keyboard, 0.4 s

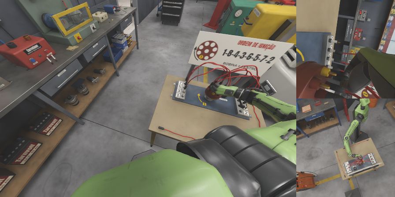R 468 537 467, -5 45 89, -100 -4 -4, 1, tips 15 35 124, 16 59 125, 7 45 63, -11 43 55. Base. Head -18 56. Camera 700, 0 83 56, 100 0 0

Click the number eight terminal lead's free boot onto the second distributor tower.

> a1 r3 w2 q1 z3 thumb -5 -30 12 index -5 30 14
